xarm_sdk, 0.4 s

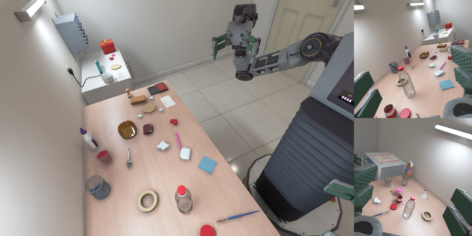R 475 -263 1289, 70 68 -22, 69 -72 -2, 109. L 497 160 1102, 52 -85 -7, -85 -52 0, 112. Camera 812 146 1546, -20 -67 -72, -91 39 -10
right.set_servo_cartesian([474.7, -262.7, 1289.3, -173.6, -77.1, 37.6])
right.set_gripper_position(828)
left.set_servo_cartesian([497.4, 159.5, 1101.6, -178.5, -85.9, -59.8])
left.set_gripper_position(850)

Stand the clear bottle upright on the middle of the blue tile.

right.set_servo_cartesian([532.8, -224.1, 1251.2, -172.0, -66.8, 30.4])
right.set_gripper_position(781)
left.set_servo_cartesian([497.2, 159.7, 1101.7, -177.9, -85.9, -60.5])
